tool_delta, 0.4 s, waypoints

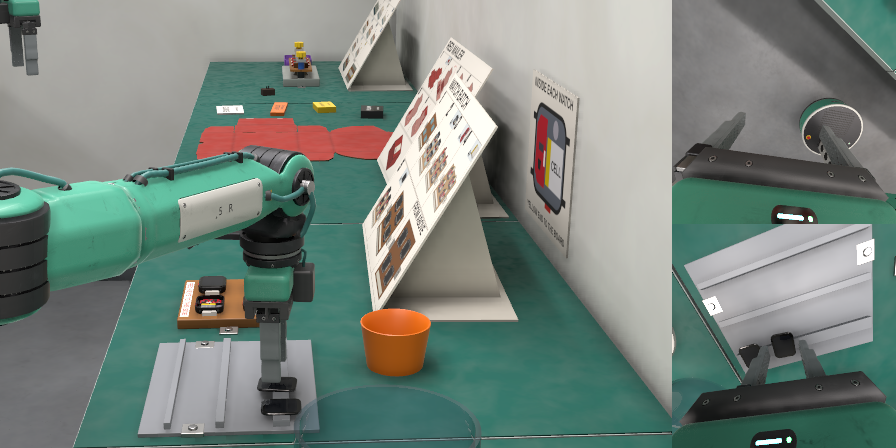R -67 494 1078, 0 100 1, 7 -1 100, 44. L -577 295 1951, 0 100 0, 47 0 -88, 110. Base. Camera 537, 0 30 96, 100 0 0

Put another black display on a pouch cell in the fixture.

R495490508500500500500 L501500501500500500500 B500500500
